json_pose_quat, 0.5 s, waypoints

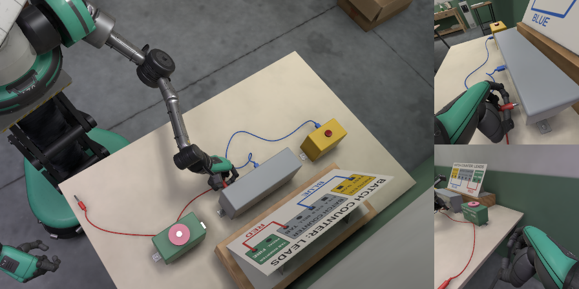R 474 -240 110, 7 55 -83, 99 5 12, 13, tips 17 27 106, 17 67 108, 6 43 74, -10 40 66, -21 39 60. L 659 247 27, 36 -18 -92, -13 -98 14, 1, tips 18 -35 105, 24 -58 108, 6 -45 63, -10 -43 55, -22 -42 51. Base. Camera 843 -118 1202, -23 35 -91, 73 68 8
{"right": {"position": [0.474, -0.240, 0.110], "rotation": [0.166, -0.647, -0.705, -0.238], "gripper": 0.013, "thumb": [0.017, 0.027, 0.106], "index": [0.017, 0.067, 0.108], "middle": [0.006, 0.043, 0.074], "ring": [-0.010, 0.040, 0.066], "little": [-0.021, 0.039, 0.060]}, "left": {"position": [0.659, 0.247, 0.027], "rotation": [0.082, 0.977, -0.052, 0.187], "gripper": 0.001, "thumb": [0.018, -0.035, 0.105], "index": [0.024, -0.058, 0.108], "middle": [0.006, -0.045, 0.063], "ring": [-0.010, -0.043, 0.055], "little": [-0.022, -0.042, 0.051]}, "base": [0.000, 0.000, 0.000]}

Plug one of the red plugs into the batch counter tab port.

{"right": {"position": [0.475, -0.240, 0.111], "rotation": [0.165, -0.647, -0.705, -0.239], "gripper": 0.014, "index": [0.017, 0.066, 0.108], "ring": [-0.010, 0.040, 0.065], "little": [-0.021, 0.039, 0.059]}, "left": {"position": [0.672, 0.243, 0.029], "rotation": [0.083, 0.977, -0.052, 0.189], "gripper": 0.000, "thumb": [0.020, -0.052, 0.096], "index": [0.022, -0.041, 0.096], "ring": [-0.010, -0.043, 0.056]}, "base": [0.000, 0.000, -0.001]}
